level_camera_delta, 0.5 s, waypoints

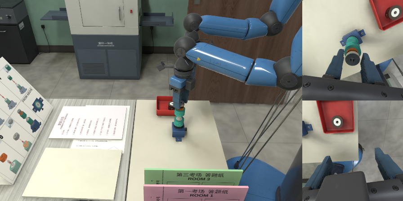R 163 575 981, 0 100 0, -12 0 99, 94. L 114 586 777, 0 100 0, 64 0 77, 38. Base. Camera 746, 0 60 80, 100 0 0

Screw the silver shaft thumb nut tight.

R500500500500500500500 L501499500500500500462 B500500500
